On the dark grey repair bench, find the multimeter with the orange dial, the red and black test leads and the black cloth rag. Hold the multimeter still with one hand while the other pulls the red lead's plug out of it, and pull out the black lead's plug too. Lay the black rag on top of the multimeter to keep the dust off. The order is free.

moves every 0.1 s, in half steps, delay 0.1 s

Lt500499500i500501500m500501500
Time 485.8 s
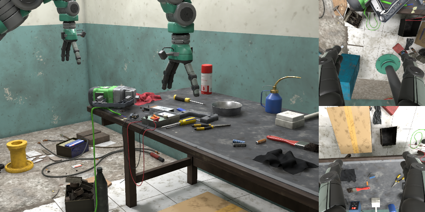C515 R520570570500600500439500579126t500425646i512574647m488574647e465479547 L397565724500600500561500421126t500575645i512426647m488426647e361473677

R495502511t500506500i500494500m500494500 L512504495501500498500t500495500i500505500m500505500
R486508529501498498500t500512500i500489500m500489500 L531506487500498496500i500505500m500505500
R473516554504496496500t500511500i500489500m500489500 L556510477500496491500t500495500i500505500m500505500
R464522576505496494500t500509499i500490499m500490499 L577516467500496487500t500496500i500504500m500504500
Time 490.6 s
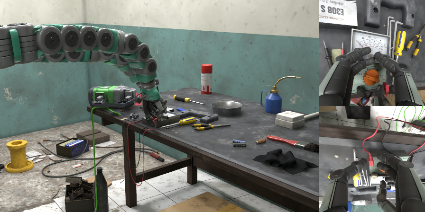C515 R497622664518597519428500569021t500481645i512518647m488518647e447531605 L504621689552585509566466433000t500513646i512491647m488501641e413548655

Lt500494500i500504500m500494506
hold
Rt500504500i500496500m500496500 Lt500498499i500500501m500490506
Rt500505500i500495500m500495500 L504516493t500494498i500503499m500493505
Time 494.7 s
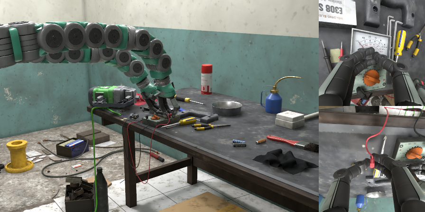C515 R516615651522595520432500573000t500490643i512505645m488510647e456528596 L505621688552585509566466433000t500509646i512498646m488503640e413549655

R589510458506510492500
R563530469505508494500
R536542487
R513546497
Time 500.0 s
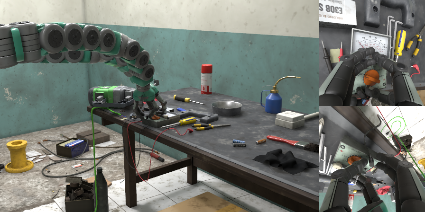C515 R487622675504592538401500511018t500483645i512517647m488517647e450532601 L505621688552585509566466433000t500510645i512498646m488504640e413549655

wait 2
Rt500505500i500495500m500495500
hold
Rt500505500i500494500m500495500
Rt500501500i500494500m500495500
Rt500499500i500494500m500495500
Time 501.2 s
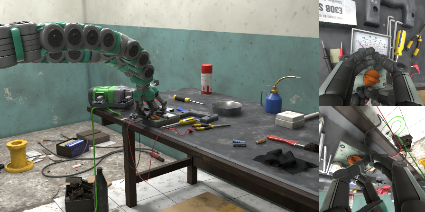C515 R487622675504592539401500511006t500486645i512508647m488511647e450531601 L505621688552585509566466433000t500510645i512498646m488504640e413549655

R500496500i500472483
R499488502m500470483
R499482502
R499476502t500535476
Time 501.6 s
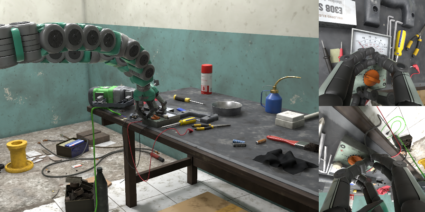C515 R487622675504592538401500511003t500488645i512507646m488510646e450532601 L505621688552585509566466433000t500510645i512498646m488504640e413548655

R500474500
R499474497 Lm500489506
R498474495 Lt500484491i500510494m500498502
R498484490t500528480i500480487m500469482 Lt500471481i500521487m500510495
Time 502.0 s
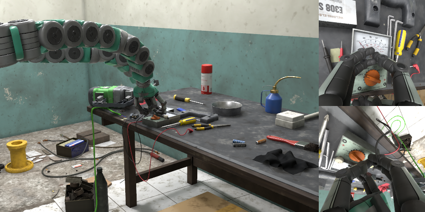C515 R487617675504592539401500511000t500496641i512498642m488512648e450528601 L504621688552585508566466433000t500510645i512498646m488504640e413548655

R498492490 Lt500465474i500525483m500516491
Lt500468477
Li500521486
Lt500475481i500517489m500514492
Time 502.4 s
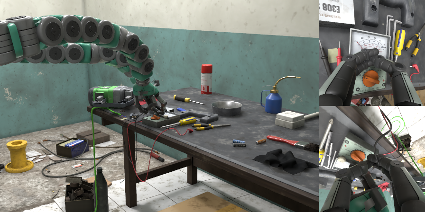C515 R486616673504592539401500511000t500496641i512498642m488512648e449525599 L505622688553585508566465433000t500498639i512508640m488507639e413549655

Lt500478484i500514491m500513493
hold
Lt500477483m500514492
R500500504 Lt500509507i500488506m500489507
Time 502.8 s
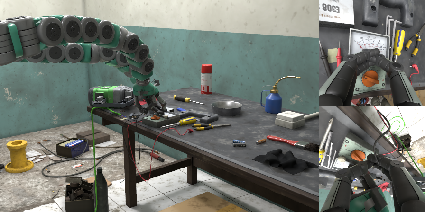C515 R486616673504592539401500511000t500496641i512498642m488512648e449525599 L505621688553584509566465433000t500496638i512509640m488507639e413548654

hold
Lt500477485i500516489m500516490
Lt500474482i500519486m500518488
R500500500 Lt500508505i500490504m500490505
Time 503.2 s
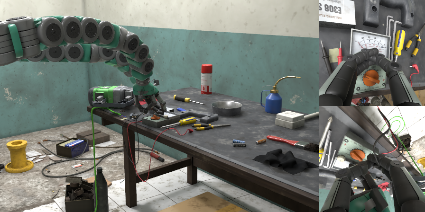C515 R486616674504592539401500511000t500496641i512498642m488512648e449525600 L505621688553584509566466433000t500496640i512507642m488506641e413547655

hold
R500500500 Li500490505
hold
R500500500 L500516500
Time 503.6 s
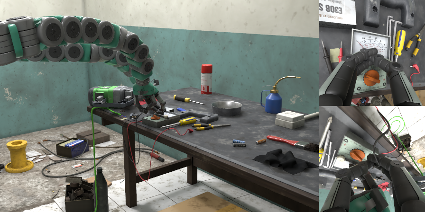C515 R486615674504592539401500511000t500496640i512498642m488512648e449525600 L505621688553585509566466433000t500497640i512504643m488505642e413547655

Rt500526483i500482489m500467481
hold
hold
L501516498
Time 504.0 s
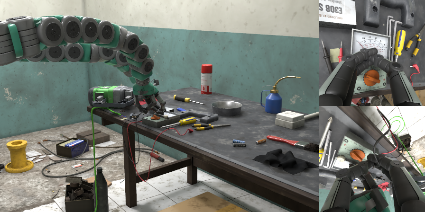C515 R486615673504592539401500511000t500497641i512498642m488512648e449525600 L505621688553585509566466433000t500496640i512504643m488505642e413548655

R500502500
R504502497
R517500484
R534496472500504500500
R557496459500512500500
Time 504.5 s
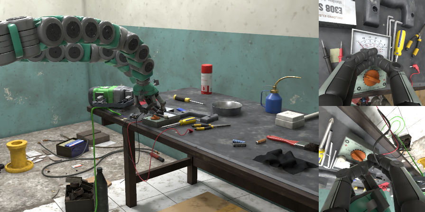C515 R487616672504592539401500511000t500497641i512498642m488512648e450525599 L505621688553585509566466433000t500496640i512504643m488505642e413548655

R574498457500522500500 L501512498
R584500458500530500500 L498498499
R586500463500534500500 L495478497
R583502464500534500500 L487456500
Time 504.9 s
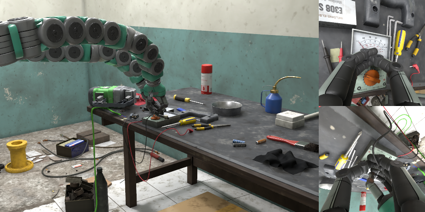C515 R502615664510592538403500525000t500497641i512498642m488512648e456526594 L504621688552585509566466433000t500497641i512504643m488505642e413547655

R582504466501534498500 L472442502e478408512
R572510469501530498500 L454444506
R560516474500526500500 L440452508
R542526483500518500500 L434452507
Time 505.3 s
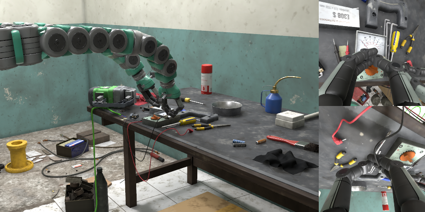C515 R520616656519592534413500548000t500497641i512498642m488512648e463535591 L498610688553584509566466433000t500497642i512504643m488505642e407525657

R523542489501510498500 L428452509
R508544497499504497500 L436460508
R501544498 L450468506t500509503i500491504
R499530502 L473480504
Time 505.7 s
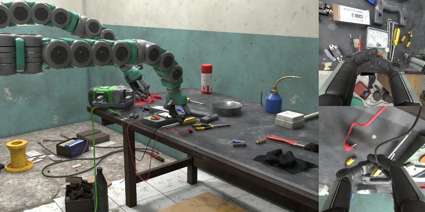C515 R525623654521592533416500554000t500497641i512498642m488512648e464543591 L485602690553584509566466433000t500497642i512504643m488505642e400512657

R501510503 L488492501m500490504
Lt500506502i500493503m500493503
Li500492504m500492504
Lt500508503i500490505m500490505
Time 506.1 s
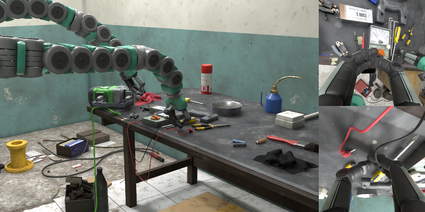C515 R525627654521592532416500554000t500497641i512498642m488512648e464547591 L482599690552585509566466433000t500497641i512505642m488505642e398508657

hold
hold
R501498498 Lt500509503
Li500489505m500489505
hold
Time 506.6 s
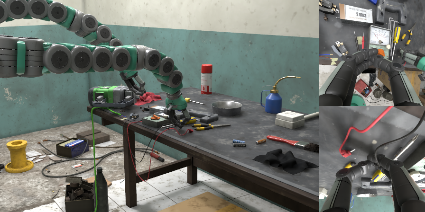C515 R525626654521592532416500554000t500497641i512498642m488512648e464546591 L482599690552585509566466433000t500498641i512505642m488505642e398508657

Lt500508502
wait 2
Rt500524483i500483489m500468481 L483496507t500511504i500486507m500486507
Rt500510494i500498497m500483490 L462488517t500531510i500466512m500466512
R500498500t500485503i500521503m500506497 L437480526t500560510i500443513m500436513
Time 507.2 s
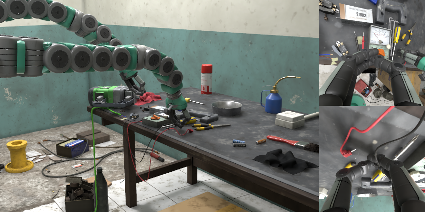C515 R525626654521592532416500554000t500497641i512498642m488512648e464546591 L481599691552585508566466433000t500499640i512506641m488506641e397507657

Rt500470505i500527504m500519499 L419476531t500577505i500427509m500427509
Rt500467505i500528504m500521499 L409472534t500559496i500441496m500446497
Rt500478502i500522502 L406474535i500466491m500469491
R500498500t500492500i500512501m500507500 L409470534i500484494
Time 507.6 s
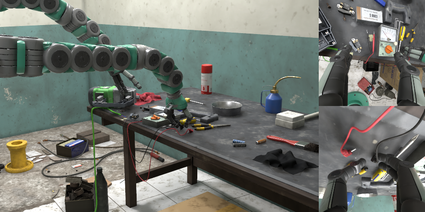C515 R525626654521592533416500554034t500473645i512521646m488526647e464546591 L465595697553584509566466433112t500568649i512439653m488439653e387498661

R500496500t500499500 L407476533t500502499i500494497m500493497
R499484497t500501500i500502500 L409472537
R497470496 L414474537t500499500i500501500
R498454495 L432480528t500499500m500500499
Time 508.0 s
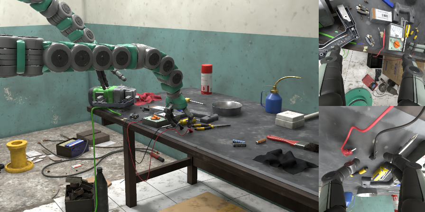C515 R525624654522592533416500554051t500465646i512533647m488533647e464541591 L444588705553584509566465433126t500577645i512425647m488425648e369487669

R497452492 L452484520
R501452494 L475492510t500499500i500500499m500500499
R500462496
R500482496 Li500500499
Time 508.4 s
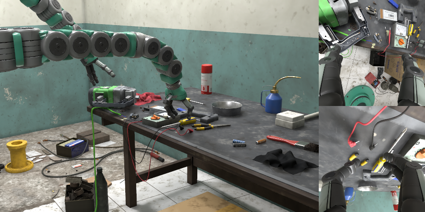C515 R524615653522592533416501554051t500465646i512533647m488533647e463533590 L436585708553585509566466433126t500576645i512425647m488425647e364484671

R499494497 Lm500501500
hold
hold
hold
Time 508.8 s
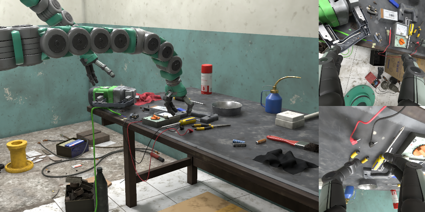C515 R524613652521592533416500554051t500465646i512533647m488533647e463531589 L435586709552585509566466433126t500576645i512426647m488426647e364484671

hold
hold
R500502500
hold
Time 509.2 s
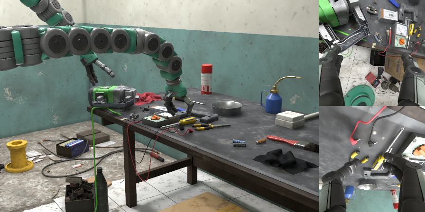C515 R524613652521592533416500554051t500465646i512533647m488533647e463531589 L435586708552585509566466433126t500576645i512426647m488426647e364484671

hold
hold
hold
hold
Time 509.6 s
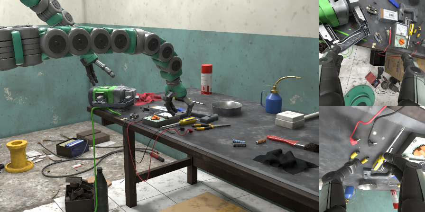C515 R524613652521592533416500554051t500465646i512533647m488533647e463531589 L435586708552585509566466433126t500576645i512426647m488426647e364484671

hold
R514500482505506498500
R529498461510512494500
R547494434514520489500e501450462
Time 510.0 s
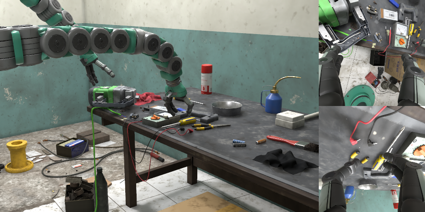C515 R526613650523591534418500557051t500465646i512533647m488533647e464528586 L435586708552585509566466433126t500576645i512426647m488426647e364484671

R554496420516524486500e501456453
R559498406519528485500e508466439
R566496401519530485500 L500500500
R564498405521530486500
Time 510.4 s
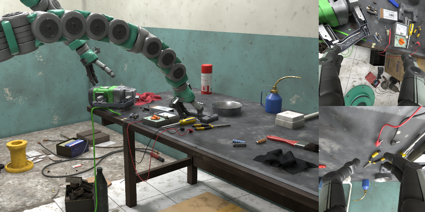C515 R538612633538584540429499570051t500465646i512533647m488533647e466521574 L436586708552585508566466433126t500576645i512426647m488426647e364484671

R565494407520530483500 L500500500
R557500414517526484500
R549500431515522488500 L501500498
R543502437514520489500
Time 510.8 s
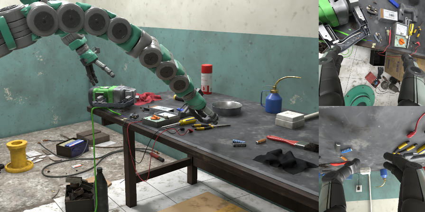C515 R550611617553574541442496581051t500465646i512533647m488533647e469520565 L436586708552585509566466433126t500576645i512426647m488426647e364484671

R544498439513520488500
R542502439512520490500 L500500500
R544502435512520490500
R553498426513522487500
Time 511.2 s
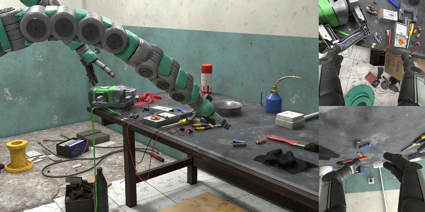C515 R561611602564565540455491589051t500465646i512533647m488533647e466530558 L436586708552585508566466433126t500576645i512426647m488426647e364484671

R561500414513522487500 L500500500
R568500406513520488500e500578478
R569504407510514489500e521562463
R568508409506508492500e537552449
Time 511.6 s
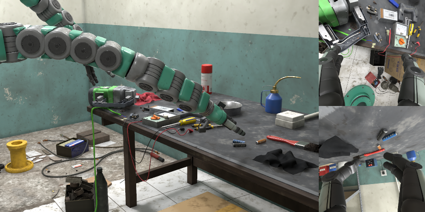C515 R572611586573558536465486593051t500465646i512533647m488533647e465542555 L436586708552585509566466433126t500576645i512426647m488426647e364484671

R567514408
R553514426
R539512446
R521506472 L500500500
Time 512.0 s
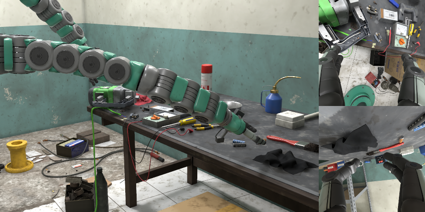C515 R585613568576555535468485594051t500465646i512533647m488533647e473551544 L435586708552585509566466433126t500576645i512426647m488426647e364484671

R508502488
hold
hold
R513510505
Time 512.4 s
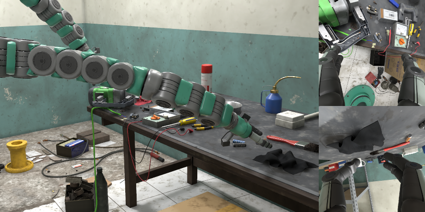C515 R588614565576554535468484594051t500465646i512533647m488533647e475553541 L435586708552585509566466433126t500576645i512426647m488426647e364484671

R527522509500498500500
R537532515500496500500
R541536516500494500500e538560479 L500500500
R539540515500494500500e539566472
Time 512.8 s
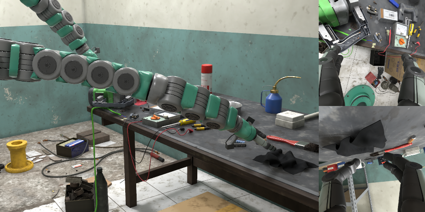C515 R592617566576555536467485593051t500465646i512533647m488533647e480558540 L435586708552585509566466433126t500576645i512426647m488426647e364484671

R532542512e535552471
R522542509503496499500e531540471
R513536505
R505528503
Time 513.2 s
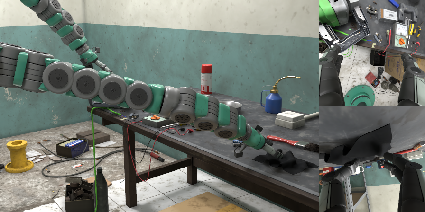C515 R599627569575555538464484592051t500465646i512533647m488533647e488569533 L435585708552585509566466433126t500576645i512426647m488426647e364484671

R503514504
R502504501500500500500 L499500502
hold
L500500500
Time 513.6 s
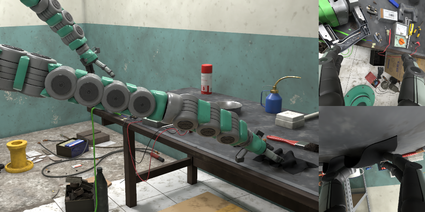C515 R600629569575554538464485592050t500466645i512533647m488533647e489571532 L436585708552585509566466433126t500576645i512426647m488426647e364484671

hold
Rt500503501i500497500m500497500
R499504502502500501500t500504500i500495500m500495500e503496495
R499504502504502502500t500504500e506494492
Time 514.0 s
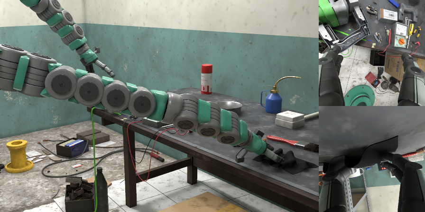C515 R600629569575554538464485592049t500467645i512533647m488533647e489571532 L436585708552585509566466433126t500576645i512426647m488426647e364484671

R498504504505502503500t500505500i500495500m500495500e505496491
R499504502505502503500i500495500m500495500e505498491
R498506504505502503500t500505500i500495500m500495500e505500491
R497506501505502503500t500505500i500495500m500495500
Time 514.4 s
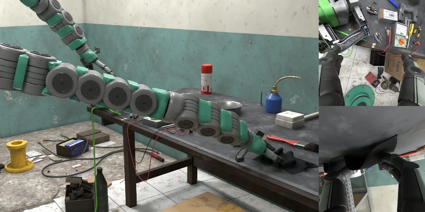C515 R600629569575554538466483592039t500471645i512527647m488527647e490569531 L435585708552585509566466433126t500576645i512426647m488426647e364484671

R496506503506502505500t500505500i500495500m500495500
R496506503506502505500i500495500m500495500
R496506503506502505500t500506500i500495500m500495500
R496506503507504504500t500506500i500495500m500495500 L500500500
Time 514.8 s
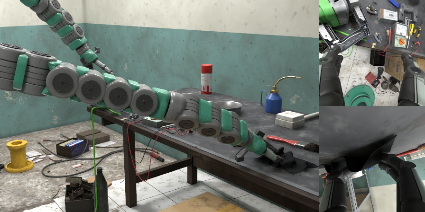C515 R600629569575554538468479592030t500474646i512521647m488521647e490569530 L435585708552585509566466433126t500576645i512426647m488426647e364484671

R496506503507504504500t500506500i500495500m500495500
R496506504508504506500t500506500i500495500m500495500
R496506503510506507500t500506500i500495500m500495500e500504496
R496506503510506507500t500506499i500495500m500495500e501502494
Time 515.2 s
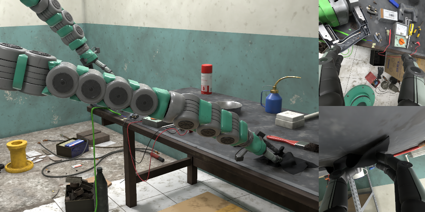C515 R600629569575554538472474592019t500479646i512516647m488516647e490569530 L435585708552585509566466433126t500576645i512426647m488426647e364484671

R496506503512508508500t500507499i500495500m500495500e501502494
R496506504512508506500t500506500i500495500m500495500e501504498
R496504503509506505500t500505500i500494500m500495500e501502498
R498504499505504503500t500505500i500494500m500495500e500502500 L500500500
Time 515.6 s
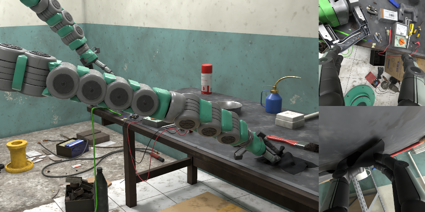C515 R600629569575554538479465591006t500487646i512510647m488510647e491568529 L435585708552585509566466433126t500576645i512426647m488426647e364484671

R498502499t500506500i500494500m500495500
Ri500493499m500494500
Rt500506500i500492499m500494500
R501500498t500506499
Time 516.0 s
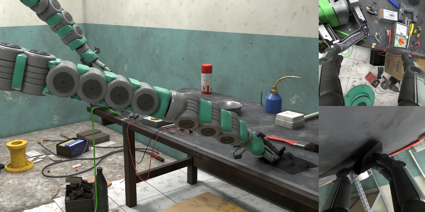C515 R600629569575554539480463591000t500492646i512508648m488505647e491568529 L435585708552585509566466433126t500576645i512426647m488426647e364484671

R501490498t500505499i500495498m500498499
R501474498t500518491i500483492m500486493
R501448498t500530481i500473485m500476486
R500428500t500526484i500476487m500479489 L500500500
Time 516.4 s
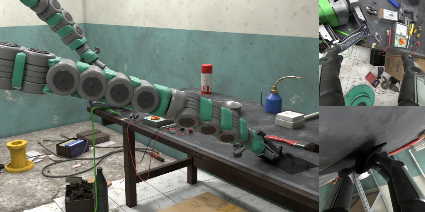C515 R600627569575554538480463591000t500494647i512507649m488502647e491565528 L435585708552585509566466433126t500576645i512426647m488426647e364484671

R497410505t500521487i500479489m500486492
R493404514t500519489i500481491m500489494
R486396522t500521488i500479490m500487493
R483394529t500520488i500480490m500488493
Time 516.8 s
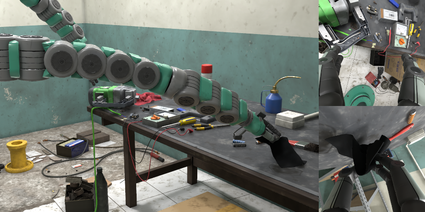C515 R599610571575554538480463591000t500494646i512506648m488498646e491546528 L435585708552585509566466433126t500576645i512426647m488426647e364484671

R479396537t500523486i500478488m500485491
R481396537t500527483i500475486m500482489
R482420531t500530480i500472484m500480487
R486442522t500524485i500477488m500484491
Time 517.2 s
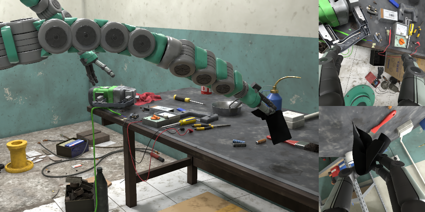C515 R596588577575554538480463591000t500495646i512506648m488498646e488526534 L435585708552585509566466433126t500576645i512426647m488426647e364484671

R495474511t500519489i500481491m500489494
hold
hold
hold
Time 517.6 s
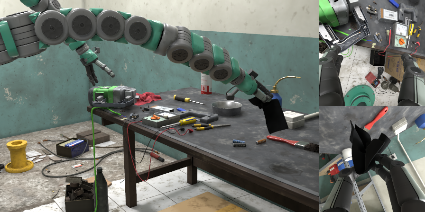C515 R594581580575554538480463591000t500494646i512506648m488498646e486519537 L435585708552585509566466433126t500576645i512426647m488426647e364484671

hold
hold
hold
hold
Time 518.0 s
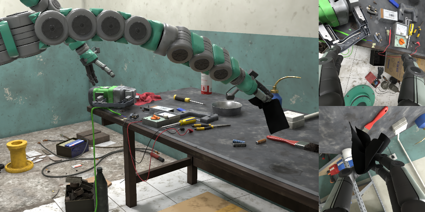C515 R594581580575554538480463591000t500494646i512506648m488498646e486519537 L435585708552585509566466433126t500576645i512426647m488426647e364484671

hold
hold
hold
hold
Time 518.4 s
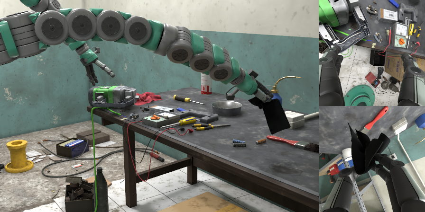C515 R594581580575554538480463591000t500494646i512506648m488498646e486519537 L435585708552585509566466433126t500576645i512426647m488426647e364484671

hold
hold
hold
hold
